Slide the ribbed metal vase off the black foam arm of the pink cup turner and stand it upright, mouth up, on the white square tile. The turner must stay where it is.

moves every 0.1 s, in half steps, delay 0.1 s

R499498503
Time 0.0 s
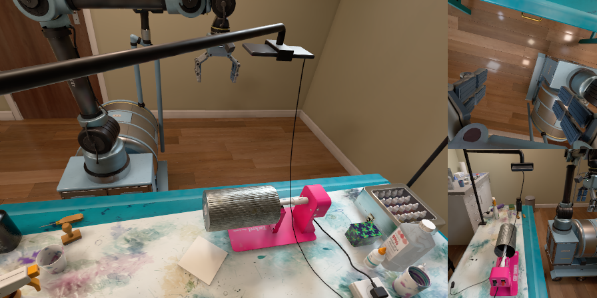C538 R504585461501600500402501478120

R501500497498498501500
R504502486496494501500
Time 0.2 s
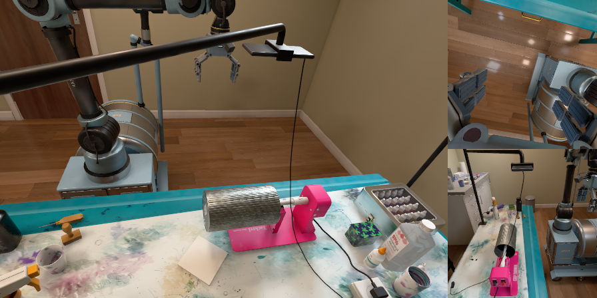C538 R505585460500600500403500478120

R511504466495488504500
R517508447492482507500
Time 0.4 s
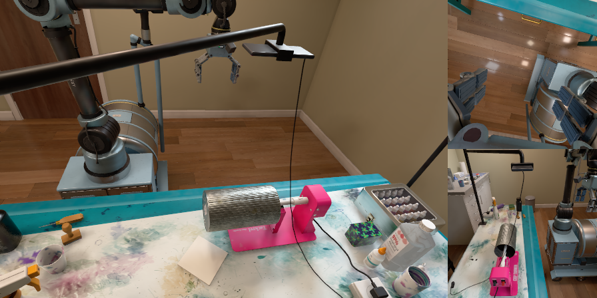C538 R505586458500600499403500475120

R523512428486474509500
R527516416483470510500
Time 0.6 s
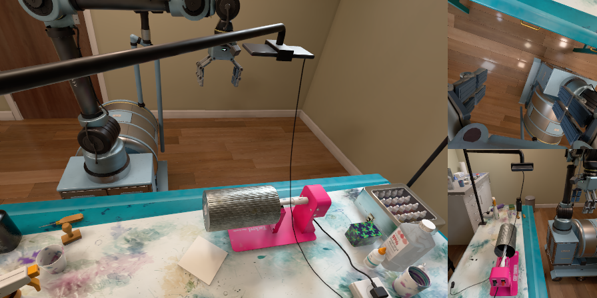C538 R508587450497600494406495466120

R527518410483468510500
R530518411483466510500
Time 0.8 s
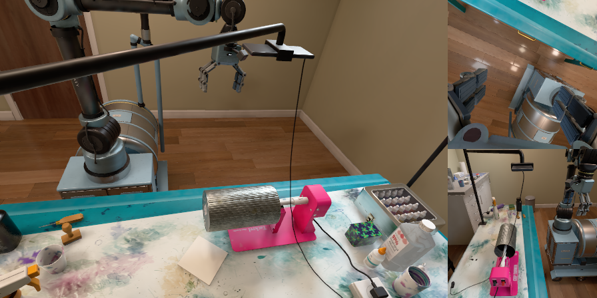C538 R510589442494599490410491458120

R526518412481466511500
R527520414481466511500
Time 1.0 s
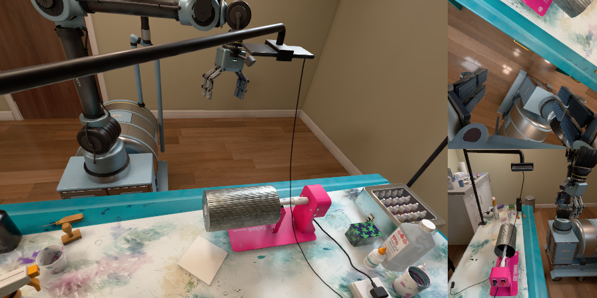C538 R513591433492598483416485448120

R524520419481466511500
R525522421480466509500
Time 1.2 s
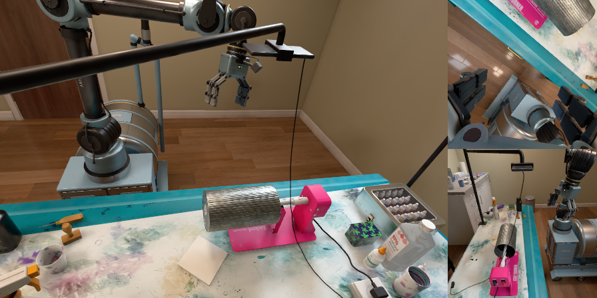C538 R516593424491597476424478439120

R524522424480466509500
R523524426481466511500
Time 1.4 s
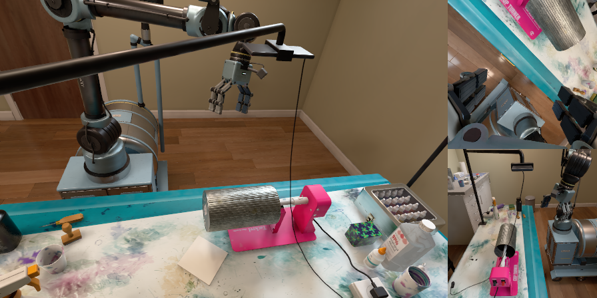C538 R518596415491595469433471432120

R522524431481464511500
R520526431481466511500
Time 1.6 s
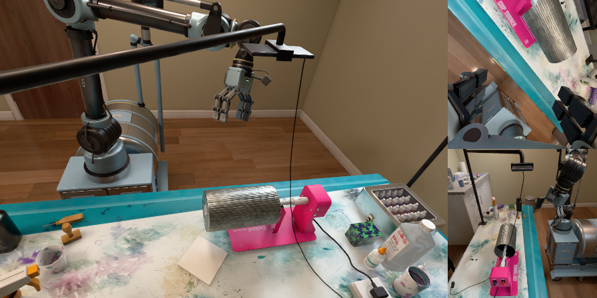C538 R521599406492591460446463425120

R517526434480466509500
R518526438480466509500
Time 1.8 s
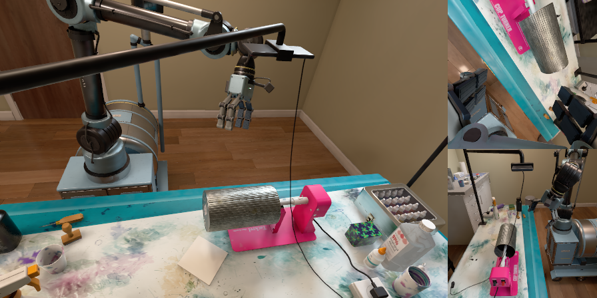C538 R523602399494588454456456422120

R517528441483464510500
R518530443483466510500
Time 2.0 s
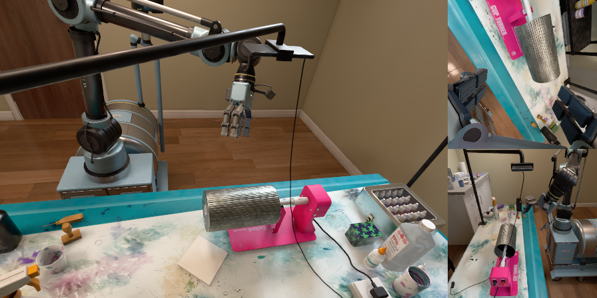C538 R525605392496585448468450420120

R517530447483466510500
R516530450480466509500
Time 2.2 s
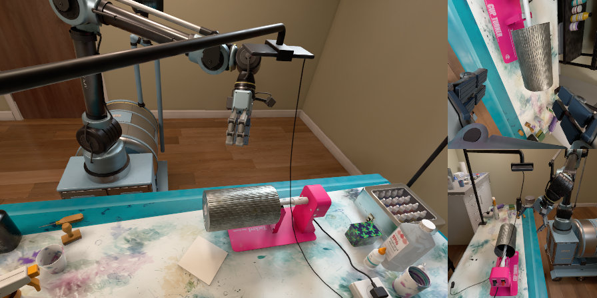C538 R526607388499583444477445420120

R512530451480464509500
R512532455483464510500
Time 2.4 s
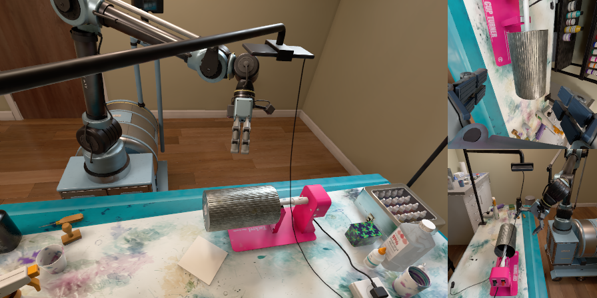C538 R528612381504578437492438422120

R512530462484468510500
R509528467486472507500
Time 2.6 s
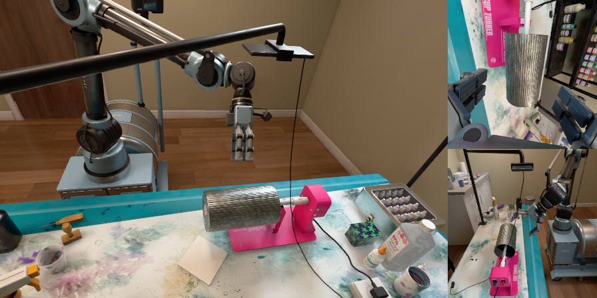C538 R529614377508575435502435424120

R506520476487478507500
R504514486492486503500
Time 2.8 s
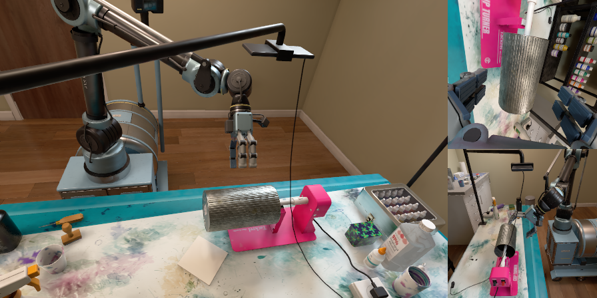C538 R530617374512572432510431428120

R502506495496492501500
hold
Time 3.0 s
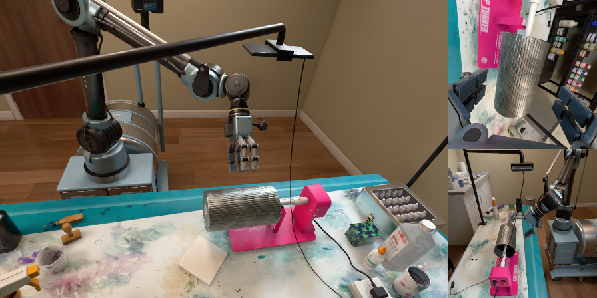C538 R530619372515571431514430430120

hold
hold
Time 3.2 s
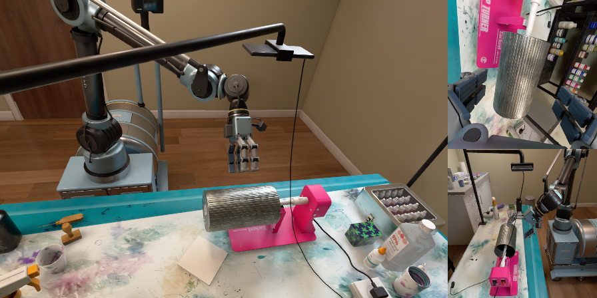C538 R531619372515571431515429431120

hold
hold
R499496504
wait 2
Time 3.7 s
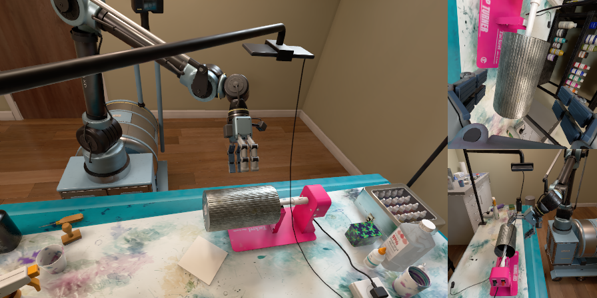C538 R531619372515571431515429431120

hold
R504506499
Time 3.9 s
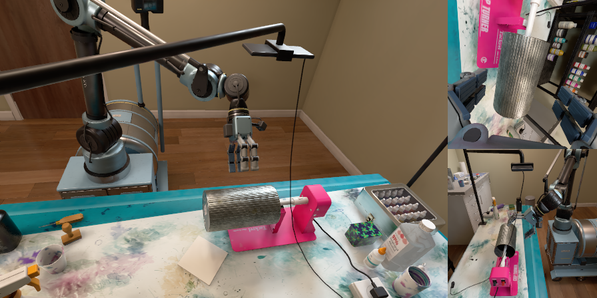C538 R530618372515571431515429431120

R508516493
R514532480
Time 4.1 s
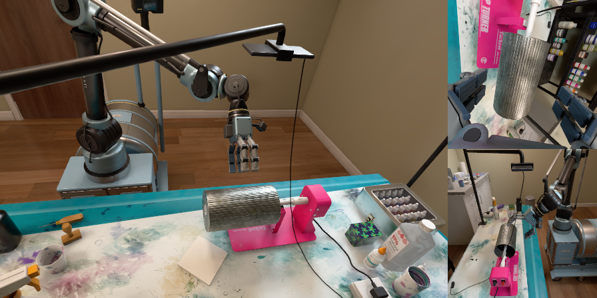C538 R531620371515571431515429431120

R517544471
R518552462
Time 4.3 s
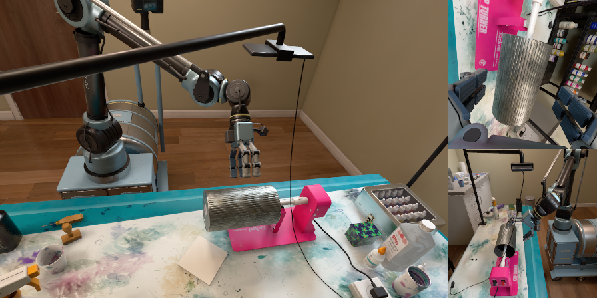C538 R533625368515571431515429431120

R518554460498498501500
R514548461
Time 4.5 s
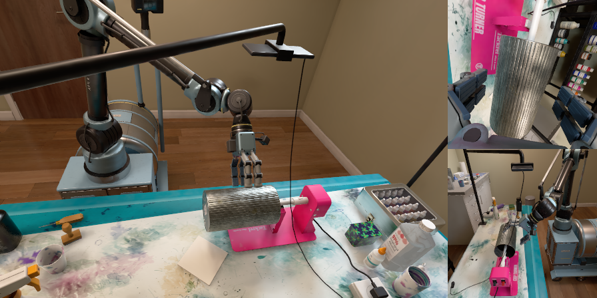C538 R535631364515571431515429431120

R511538466
R507528472
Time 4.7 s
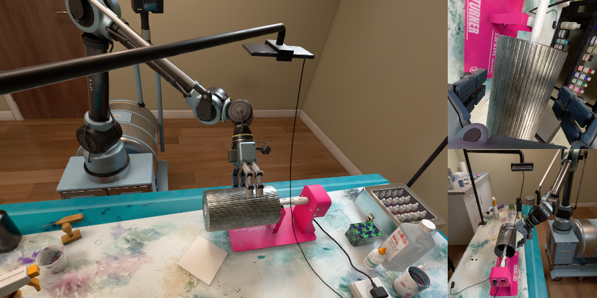C538 R536635360515570430515429432120

R504526475
R504520482
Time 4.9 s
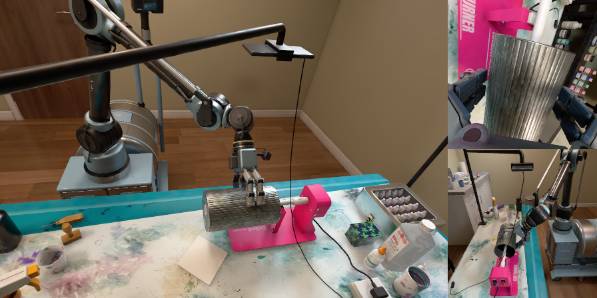C538 R537637357515570430515429431120

R504514486
R502506493
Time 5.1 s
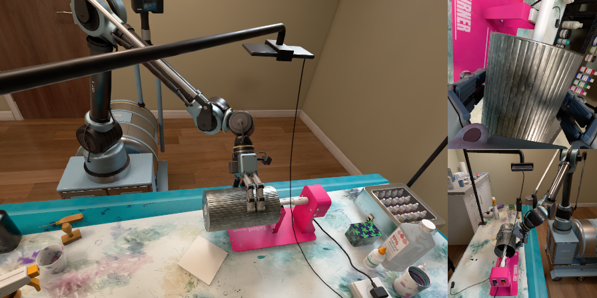C538 R537640355515570431515429431120

hold
R501498502
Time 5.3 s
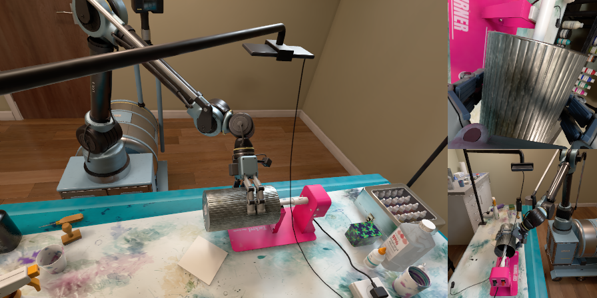C538 R537640355515570431515429431120

R501498502500500500480
hold
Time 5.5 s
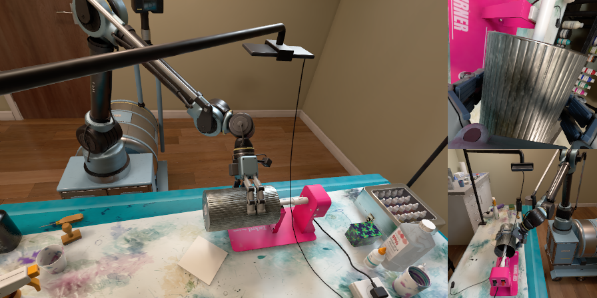C538 R537640355515570431515429431120

hold
hold
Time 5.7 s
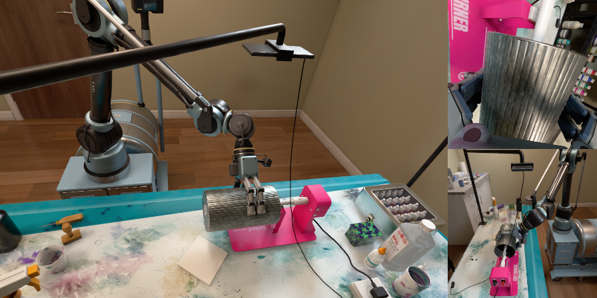C538 R537640354515570431515429431114

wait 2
R489498500
R476498498
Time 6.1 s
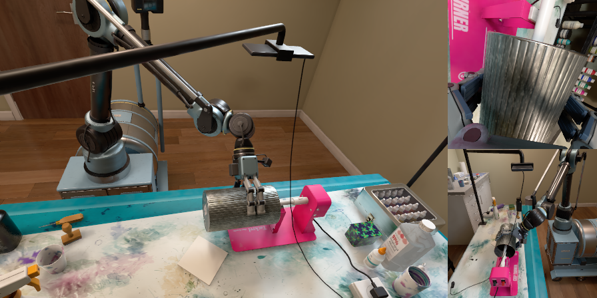C538 R537640354515570431515429431114

R455498493
R437498491
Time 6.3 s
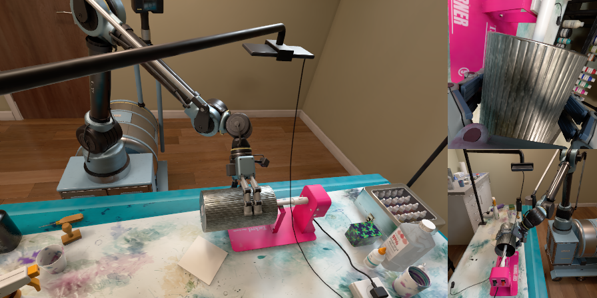C538 R533640353515570431515429431114

R421498486
R414500484
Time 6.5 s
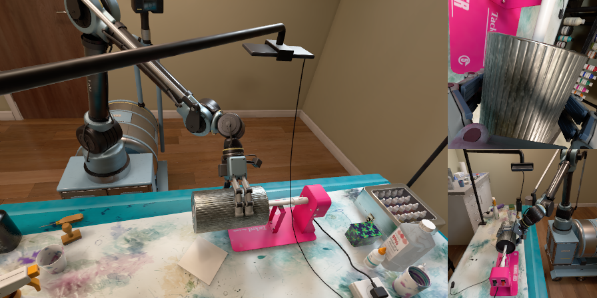C538 R525640352516570431516429431114

R409500484
R407500484
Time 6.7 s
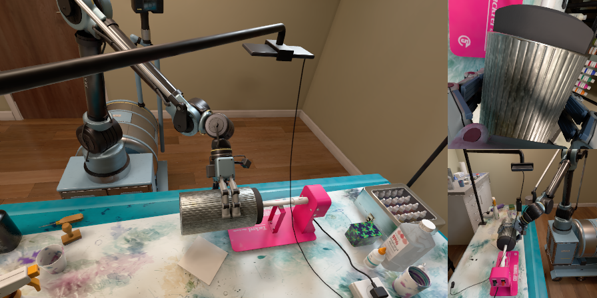C538 R518640350516570431515429431114

R407500484
R407500484
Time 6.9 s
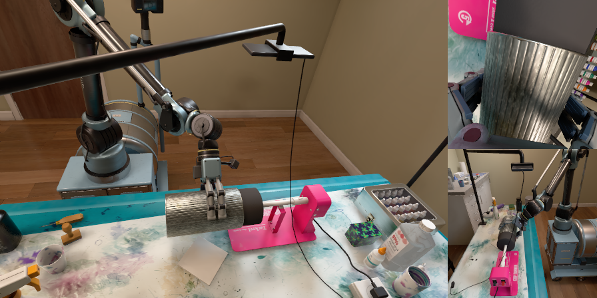C538 R506640347516570431515429431114

R408500486
R412496485502500499500
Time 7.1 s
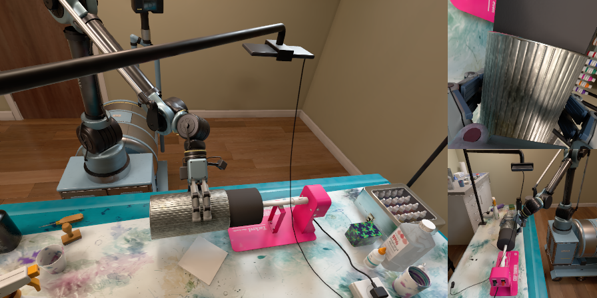C538 R497641346516570431514429431114

R433486486504498488500
R457474488508498474500
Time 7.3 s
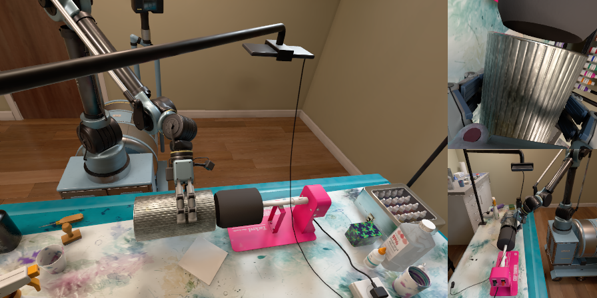C538 R489640344519571432513430430114

R481468490509498465500
R497468491510498462500
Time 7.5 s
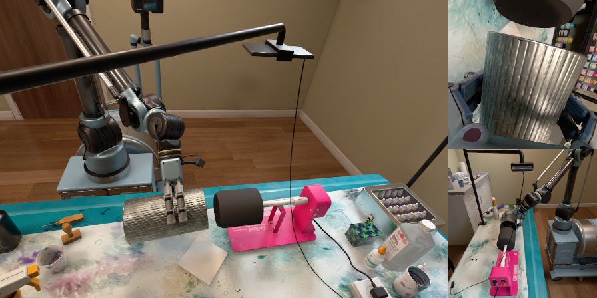C538 R487638343526571435507431428114

R507472491511498464500
R510476492511496464500
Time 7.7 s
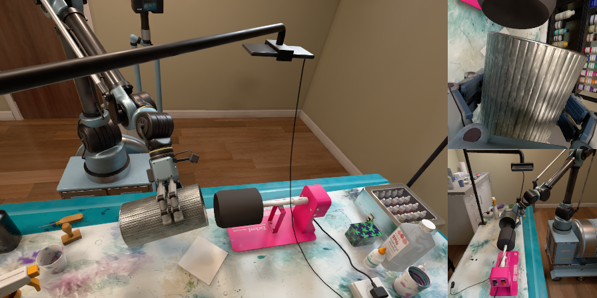C538 R487635341536569438498434425114

R514478491510496462500
R515478488510496462500
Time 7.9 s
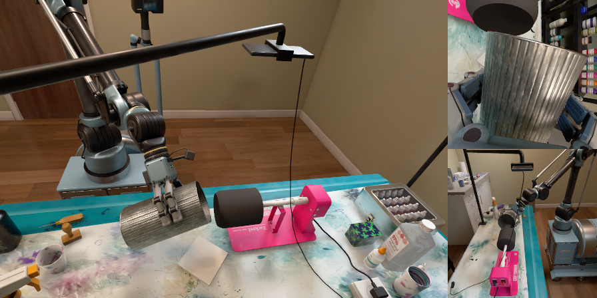C538 R489632340549565442489439422114

R517480488511496464500
R519482487511496464500
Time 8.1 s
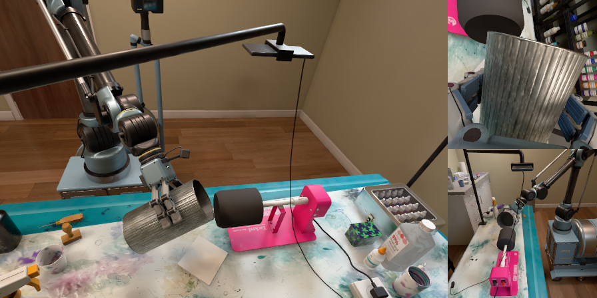C538 R490631338558561445482444419114

R521484488511496464500
R521484488510496462500
